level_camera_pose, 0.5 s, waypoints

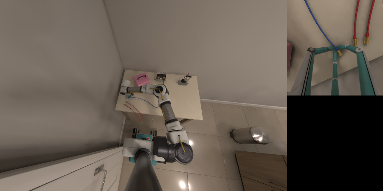R -181 1064 490, -3 100 1, -93 -3 -35, 12, tips 0 -8 199, 13 8 199, -11 6 199. Camera 1076, 0 90 43, 100 0 0
R455766372497600501407497465012t500500500i500500500m500500500

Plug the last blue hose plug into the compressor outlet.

R455767372497600501407497465006t500507499i498499499m502499499
